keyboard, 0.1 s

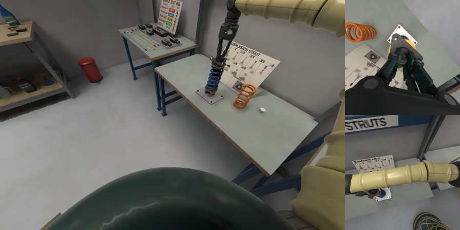R 293 340 752, 0 100 -1, -85 0 52, 15. Base. Camera 662, 0 77 64, 100 0 0

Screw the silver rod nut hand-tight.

> e11 x15
